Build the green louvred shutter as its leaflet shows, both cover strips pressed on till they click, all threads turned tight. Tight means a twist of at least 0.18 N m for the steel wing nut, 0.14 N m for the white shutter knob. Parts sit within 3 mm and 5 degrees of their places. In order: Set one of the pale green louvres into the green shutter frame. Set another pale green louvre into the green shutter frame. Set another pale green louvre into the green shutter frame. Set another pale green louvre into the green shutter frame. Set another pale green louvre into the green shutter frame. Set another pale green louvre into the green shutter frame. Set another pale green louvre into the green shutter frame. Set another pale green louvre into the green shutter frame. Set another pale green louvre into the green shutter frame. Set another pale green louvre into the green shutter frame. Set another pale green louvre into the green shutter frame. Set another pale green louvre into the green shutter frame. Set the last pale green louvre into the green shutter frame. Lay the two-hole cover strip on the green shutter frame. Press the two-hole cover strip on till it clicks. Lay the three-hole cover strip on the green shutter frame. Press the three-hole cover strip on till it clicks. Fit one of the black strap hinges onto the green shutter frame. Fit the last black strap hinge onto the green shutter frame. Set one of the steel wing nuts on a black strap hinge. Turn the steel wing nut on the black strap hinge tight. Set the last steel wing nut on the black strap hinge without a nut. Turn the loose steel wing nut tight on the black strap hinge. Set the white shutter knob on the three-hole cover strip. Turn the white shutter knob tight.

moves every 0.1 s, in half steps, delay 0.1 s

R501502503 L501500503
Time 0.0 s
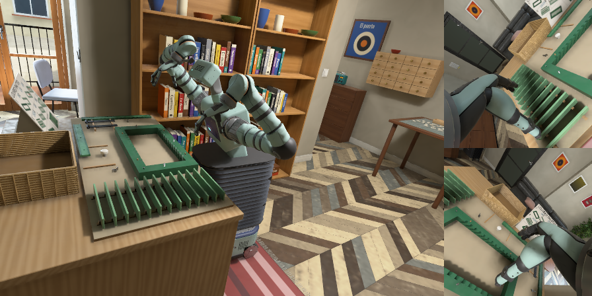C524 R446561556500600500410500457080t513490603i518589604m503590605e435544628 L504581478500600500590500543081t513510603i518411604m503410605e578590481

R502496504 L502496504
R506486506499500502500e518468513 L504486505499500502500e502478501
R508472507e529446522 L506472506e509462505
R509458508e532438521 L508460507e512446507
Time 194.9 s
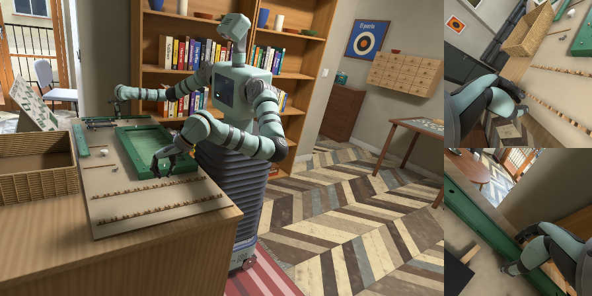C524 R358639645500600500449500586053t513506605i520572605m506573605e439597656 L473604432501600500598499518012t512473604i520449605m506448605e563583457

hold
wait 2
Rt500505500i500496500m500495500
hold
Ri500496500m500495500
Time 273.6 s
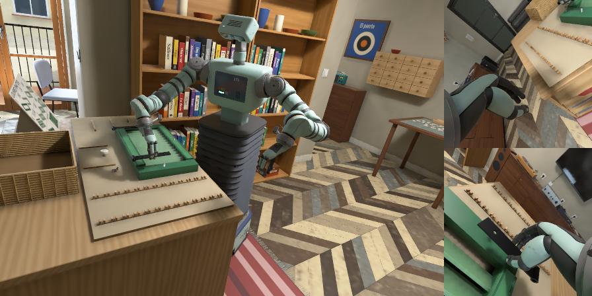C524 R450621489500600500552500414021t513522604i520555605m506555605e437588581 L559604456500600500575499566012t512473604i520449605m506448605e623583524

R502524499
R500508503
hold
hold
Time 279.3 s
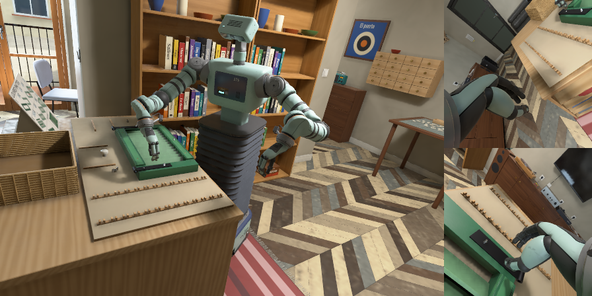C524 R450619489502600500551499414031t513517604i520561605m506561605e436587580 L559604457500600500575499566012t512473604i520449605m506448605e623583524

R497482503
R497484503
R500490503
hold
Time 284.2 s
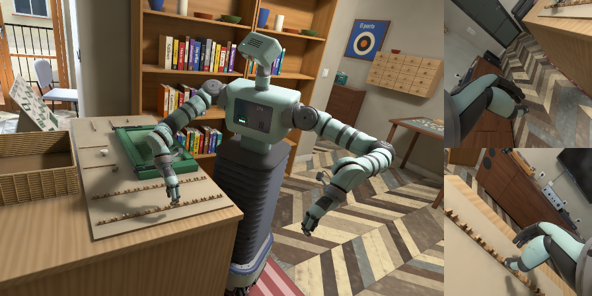C524 R480631437503600500551498414031t513517604i520561605m506561605e457603527 L588620404501600500576499565012t512473604i520449605m506448605e660578468

hold
hold
hold
hold
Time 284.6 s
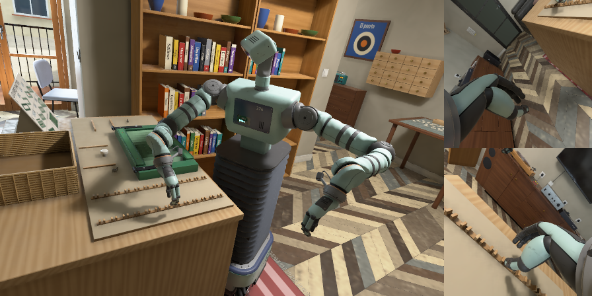C524 R480631437503600500551498414031t513517604i520561605m506561605e457603527 L588620404501600500576499565012t512473604i520449605m506448605e660578468

hold
hold
hold
R482498517500496500500t500504500i500496500m500497500 L498482502
R461494533500490500500i500498500m500499500 L498462502500500502500
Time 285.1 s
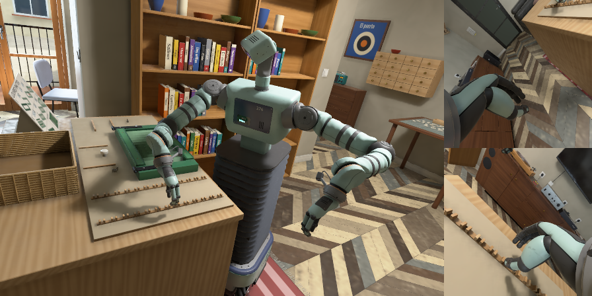C524 R478630438502600500552499415030t513518604i520560605m506560605e456603528 L588619404501600500576499565012t512473604i520449605m506448605e660578468

R441490547498484500500t500501500i500498500m500499500 L497448504
R425486558500480500500t500502500i500498500m500499500 L499440504
R415484567500478500500t500509498i500495499m500495499 L499450504
R410484570500478502500t500501500i500499500m499500500 L499468504
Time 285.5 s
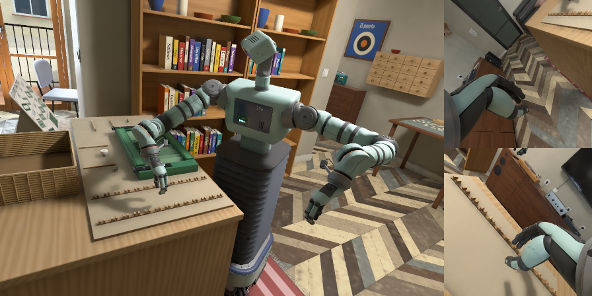C524 R463627450502600499564498423022t513522604i520557605m506558605e447602538 L587607404500600500576500565012t512473604i520449605m506448605e660571468

R410486572502478502500t500507498i500496499m500497499 L500484502
R410484572502476500500t500496501i500502500m500501501
R408484571502476500500t500497501
R408484571502476500500
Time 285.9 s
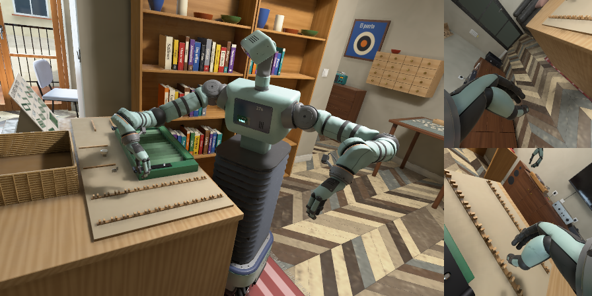C524 R442623466501600499576499435021t513523604i520557605m506557605e439597548 L587605404500600500576500565012t512473604i520449605m506448605e660570467

R408484571500476500500
R408484571500476500500
R412488570502478502500
R417500567502480502500
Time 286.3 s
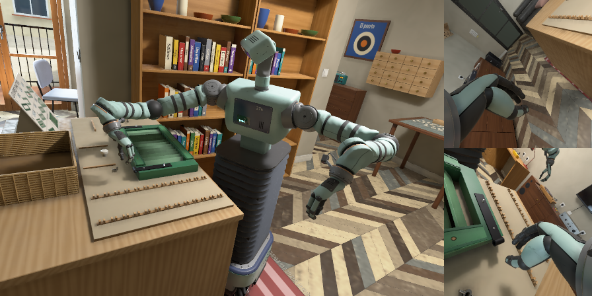C524 R422620481501600499586499450023t513521604i520558605m505558605e434590553 L587605404500600500576500565012t512473604i520449605m506448605e660570467

R437528550502484500500
R461552533502488500500
R482554517502494502500
R497540505
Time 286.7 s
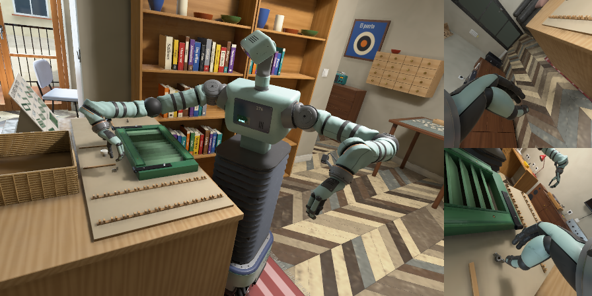C524 R412628489501600500591499458023t513521604i520558605m505558605e434591553 L587605404500600500576500565012t512473604i520449605m506448605e660570467

R502522502
R502508502
hold
hold
hold
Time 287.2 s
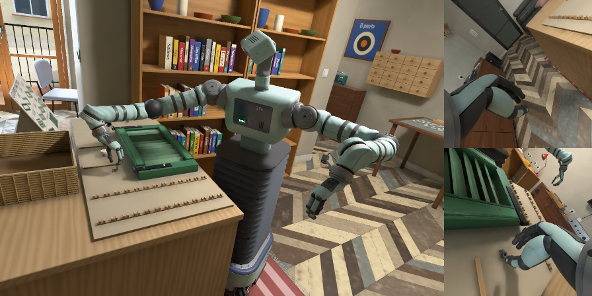C524 R412631489500600500591500458023t513521604i520558605m505558605e434592553 L587605404500600500576500565012t512473604i520449605m506448605e660570467

hold
hold
R504502501 L504502503
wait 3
R502520500
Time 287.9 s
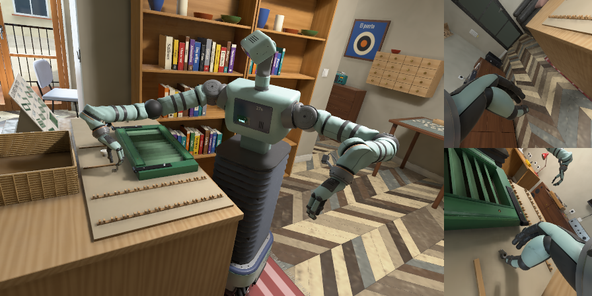C524 R413631488500600500591500458023t513521604i520558605m505558605e434592553 L587605404500600500576500565012t512473604i520449605m506448605e660570467

R502536500
R502538500
R502532500
R502518502
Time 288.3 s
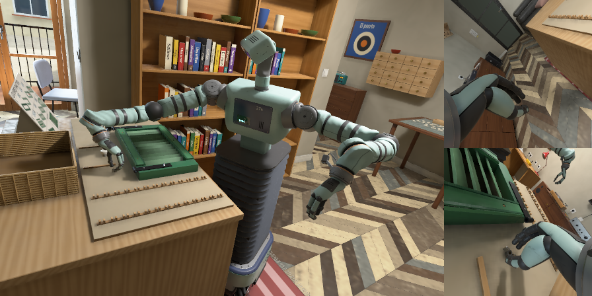C524 R413638488500600500591500458023t513521604i520558605m505558605e436595551 L587605404500600500576500565012t512473604i520449605m506448605e660570467

R502506502
hold
hold
Rt500505500i500497500m500495500
hold
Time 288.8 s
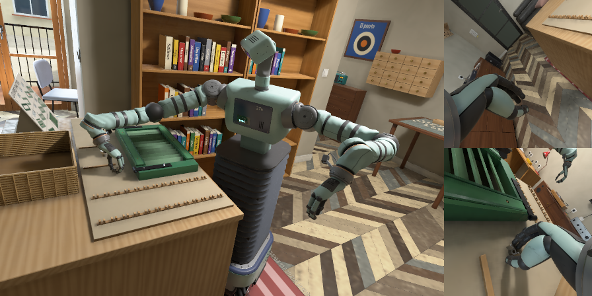C524 R413639488500600500591500458023t513521604i520558605m505557605e436595551 L587605404500600500576500565012t512473604i520449605m506448605e660570467

Rt500505500i500496500m500495500
Rt500505500i500496501m500495500
Rt500505500i500496500m500495500
Rt500505500i500495500m500494500
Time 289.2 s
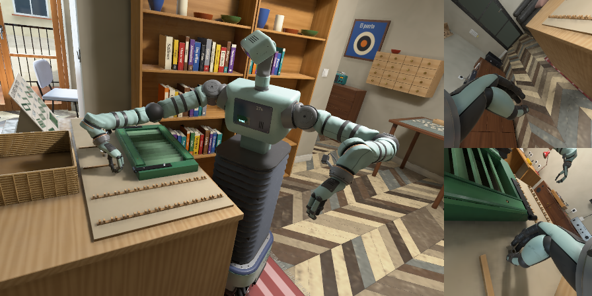C524 R413639488500600500591500458013t513526605i520553606m505551606e436595551 L587605404500600500576500565012t512473604i520449605m506448605e660570467

Rt500506500i500494500m500494500
Rt500501499m500499499
Ri500494500
Rt500507498i500498499m500496498
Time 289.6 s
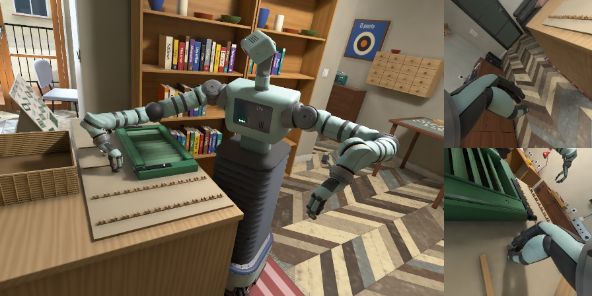C524 R413639488500600500591500458007t513528605i520548606m506548606e436595551 L587605404500600500576500565012t512473604i520449605m506448605e660570467

Rt501512497i499497498m499494498
Rt501513497
Rt501510497i499496498
hold
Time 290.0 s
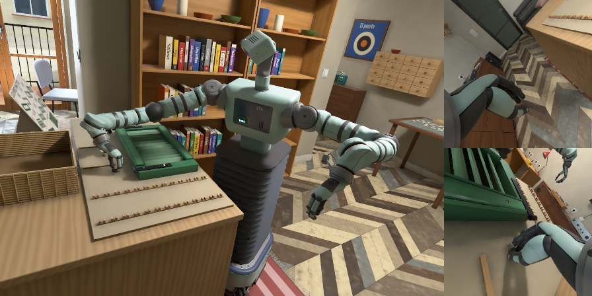C524 R413639488500600500591500458005t513530605i520549606m505547605e436595551 L587605404500600500576500565012t512473604i520449605m506448605e660570467

Ri499495498
hold
hold
R502476502t500511497i499495498
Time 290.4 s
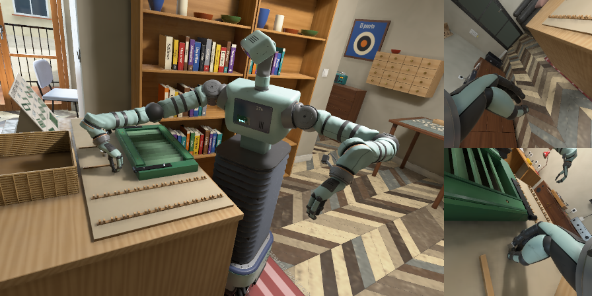C524 R413639488500600500591500458005t513530605i520548605m505546605e436595551 L587605404500600500576500565012t512473604i520449605m506448605e660570467

R502450502
R502430502m500495498
R502420502i499494498
R499432504t500512496i498493498m500494498
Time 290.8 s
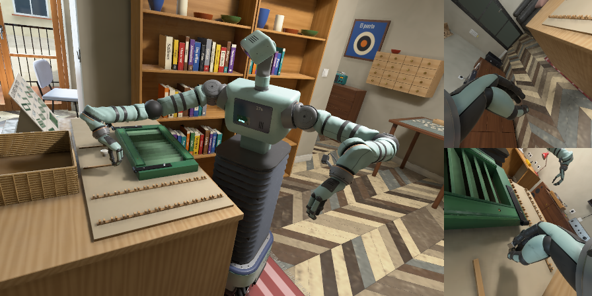C524 R413629488500600500591500458004t513530605i520548605m505546605e434591553 L587605404500600500576500565012t512473604i520449605m506448605e660570467

R502454502
R502478502
Rm500494497
hold
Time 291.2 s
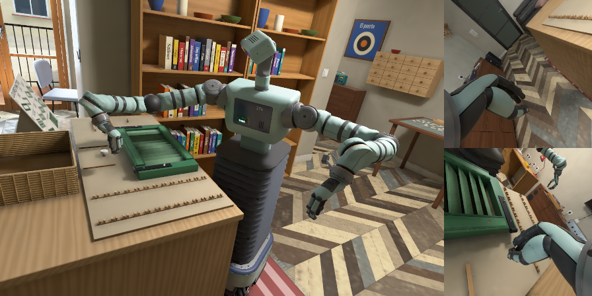C524 R413618488500600500591500458004t513530605i520548606m505546606e432586553 L587605404500600500576500565012t512473604i520449605m506448605e660570467

hold
B499501500
B493504500
B482511500
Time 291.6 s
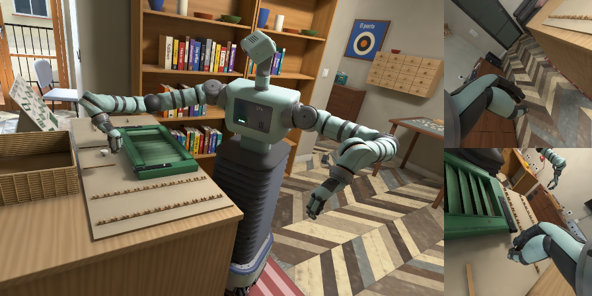C524 R413618488500600500591500458004t513530605i520548605m505546606e434586554 L588605404500600500576500565012t512473604i520449605m506448605e662570468

B470518501
R513490507 B460523501
B454527501
B451530501
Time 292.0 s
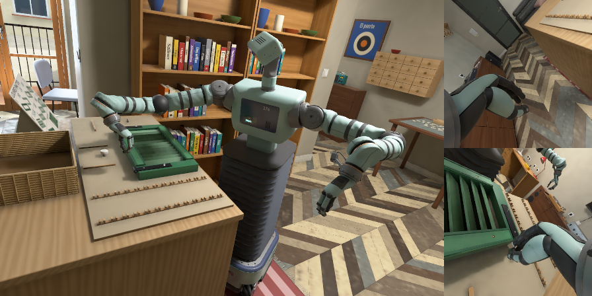C524 R428618497500600500591500458004t513530605i520548605m505546606e450586564 L603605413500600500576500565012t512473604i520449605m506448605e679569479

B452529501
B457525501
B466520501
B476514500
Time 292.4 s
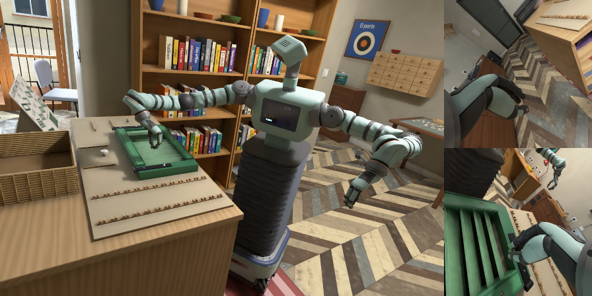C524 R452615509499600499591501458004t513530605i520548605m505546606e470585571 L628604426499600500575501566012t512473604i520449605m506448605e696571488

B489507500
hold
hold
R493500494
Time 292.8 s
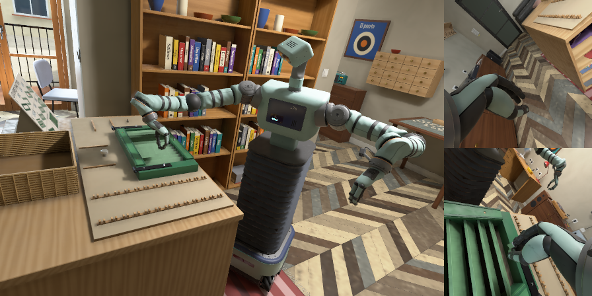C524 R454618511500600500591500458004t513530605i520548605m505546606e473585572 L628605428500600500576500566012t512473604i520449605m506448605e698572489

hold
hold
hold
hold
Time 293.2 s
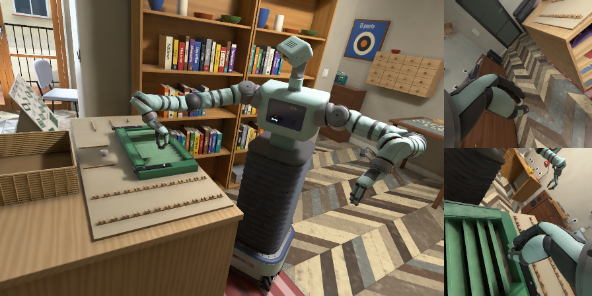C524 R454617511500600500591500458004t513530605i520548605m505546606e473585573 L629604428500600500575500566012t512473604i520449605m506448605e699571489

hold
hold
R507502475500506500500
R518502451500514500500
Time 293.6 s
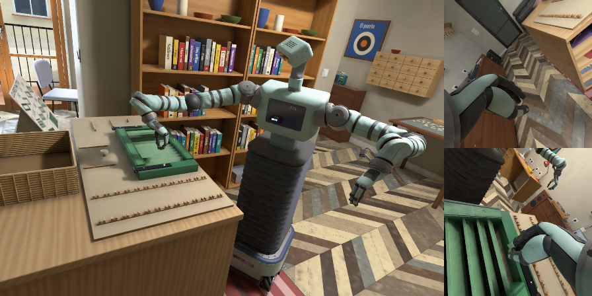C524 R454618510500600500591500458004t513530605i520548605m505546606e474585572 L629605428500600500575500566012t512473604i520449605m506448605e699571489

R526510434500520500500
R531520429500522500500
R518532451500514500500
R503536476498506500500 L494502499
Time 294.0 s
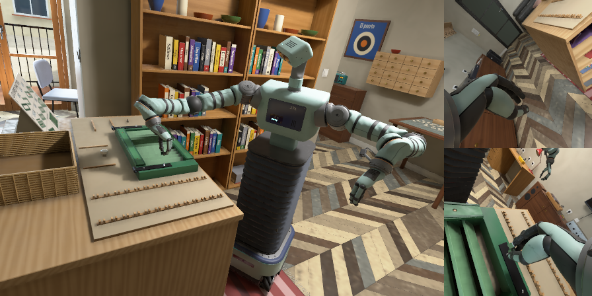C524 R461620497500600501584500446004t513530605i520548605m505546606e477587565 L629605428500600500575500566012t512473604i520449605m506448605e699571489

R496526491
hold
R493506496
hold
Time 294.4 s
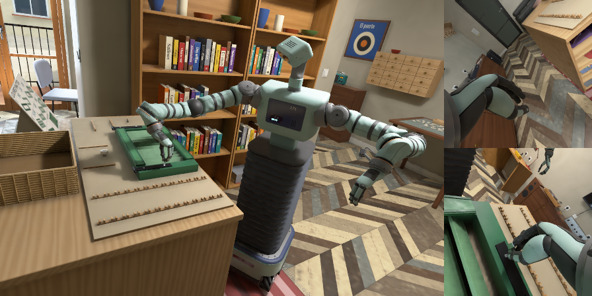C524 R462624496500600500583500444004t513530605i520548605m505546606e478589565 L629604428500600500575500566012t512473604i520449605m506448605e699571489

hold
hold
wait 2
R493504494
R489506494
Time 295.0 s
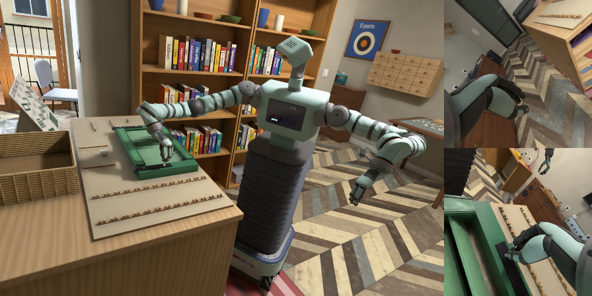C524 R462624496500600500583500444004t513530605i520548605m505546606e478589565 L629605428500600500575500566012t512473604i520449605m506448605e699571489

R489506494
R491506494
hold
hold
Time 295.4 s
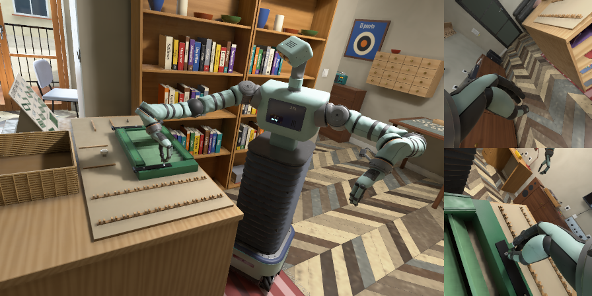C524 R461624495500600500583500444004t513530605i520548605m505546606e478588564 L629605428500600500575500566012t512473604i520449605m506448605e699571489

R493506496
R493508496
R493510494
R493512494
R493510496
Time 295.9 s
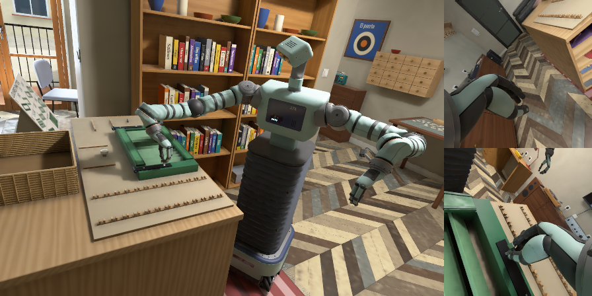C524 R461625495500600500583500444004t513530605i520548605m505546606e478589564 L629605428500600500575500566012t512473604i520449605m506448605e699571489

R492510498
R491510496
R493508493
R495508493
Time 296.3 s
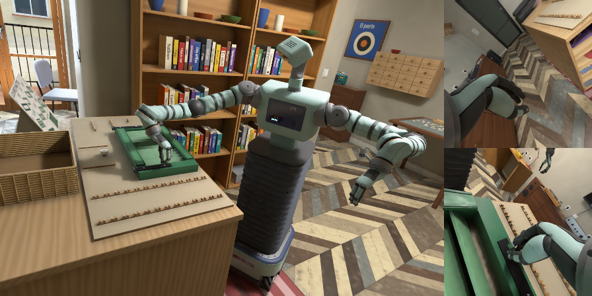C524 R461626495500600500583500444004t513530605i520548605m505546606e478589564 L629605428500600500575500566012t512473604i520449605m506448605e699571489

R495508495
R493508496
R493508496
R493508496
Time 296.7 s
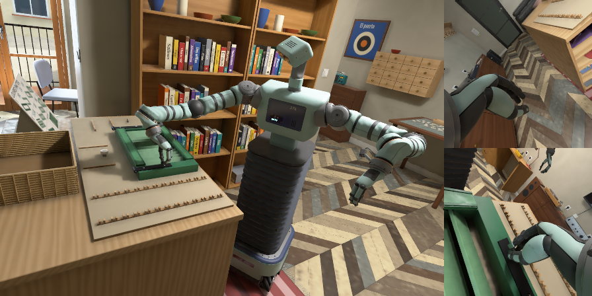C524 R461627495500600500583500444004t513530605i520548605m505546606e479589564 L629605428500600500575500566012t512473604i520449605m506448605e699571489

R493508494
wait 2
Rt499509497i499494498m500496498
Rt500503499i500498499m500499499
Rt500499500i500501500m500501500
Rt500499500i500502500m500501500
Rt500499500i500502500m500502500
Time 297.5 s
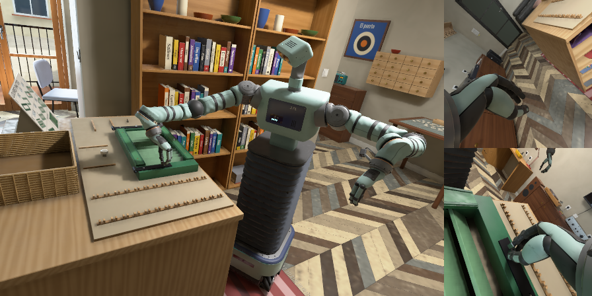C524 R461628495500600500583500444008t513528605i520550606m505548606e479590564 L629605428500600500575500566012t512473604i520449605m506448605e699571489

Rt500498500i500502500m500503500
Rt500495500i500505500m500507500
Rt500493500i500506500m500508500
Rt500495500
hold
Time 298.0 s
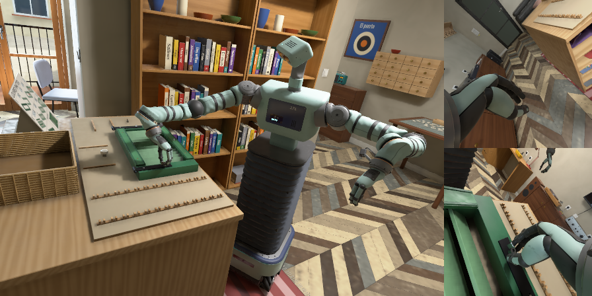C524 R461628495500600500583500444020t513523605i520555606m505555606e479590564 L629605428500600500575500566012t512473604i520449605m506448605e699571489

hold
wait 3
R493502496500502500500
R494486499500504500500
R496472501500510500500
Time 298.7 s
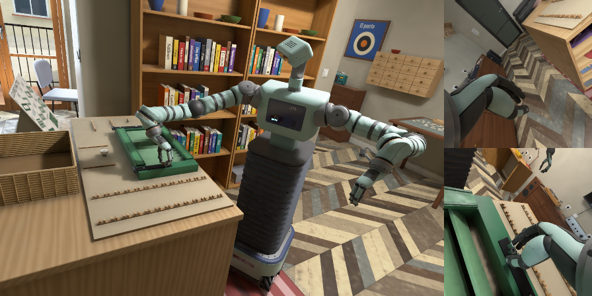C524 R461627495500600500582500443022t513522605i520557606m505557606e478590565 L629605428500600500575500566012t512473604i520449605m506448605e699571489

R491478506500526500500
R484490509500542498500
R482496510500548498500
R482500510500548498500
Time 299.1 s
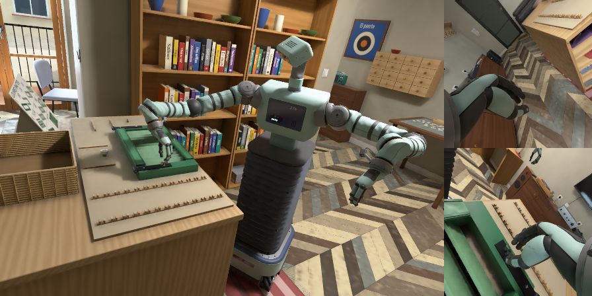C524 R460622498500600500567500426023t513521605i520557606m505557606e474592576 L629605428500600500575500566012t512473604i520449605m506448605e699571489

R484502507500540500500
R487502503500528500500
R491502502498514498500
R494504499
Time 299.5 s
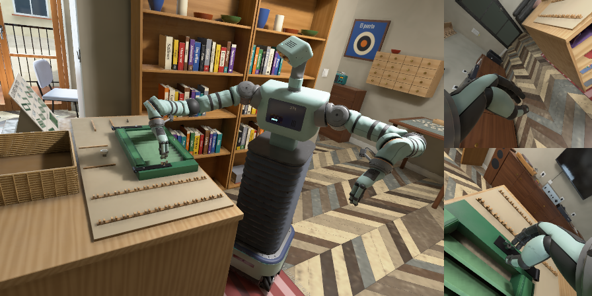C524 R458621499500600500545500411023t513521605i520557606m505557606e472593583 L629605428500600500575500566012t512473604i520449605m506448605e699571489

R495506497500500500500
hold
Rt500501499
Rt512506499i501510501m500504501
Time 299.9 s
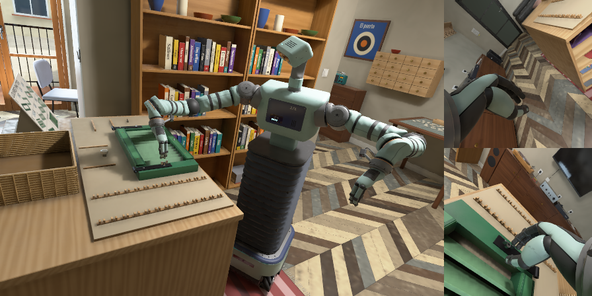C524 R457621499500600500544500410022t513522605i520557606m505557606e472594583 L629605428500600500575500566012t512473604i520449605m506448605e699571489

Rt533521493i502533497m500523503
Rt541536480i502547488m500550496
Rt530548467i501547479m498560483
Rt502549462i500528483
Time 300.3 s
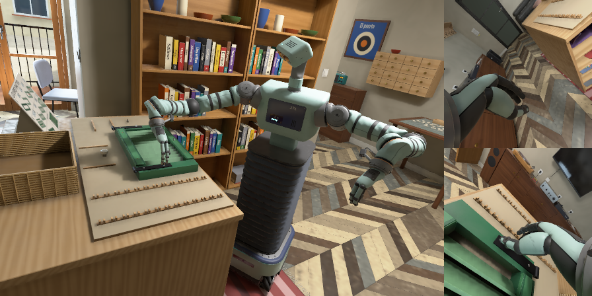C524 R457621500500600500544500410036t557554588i522603596m505604604e472594583 L629605428500600500575500566012t512473604i520449605m506448605e699571489

Rt491532475i500514490
Rt492513490i500507494m499509492
Rt496502500i501500500m500497502
Rt496494508i501492507m500458517
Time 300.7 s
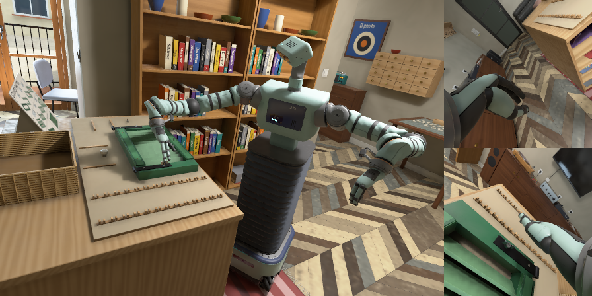C524 R457621500500600500544500410023t550585564i522617586m504625590e473594583 L629605428500600500575500566012t512473604i520449605m506448605e699571489

Rt490488513i502483513m501418499
Rt482484513i502483510m501420464
Rt483486510i501486507m500453451
Rt488492502i500493502
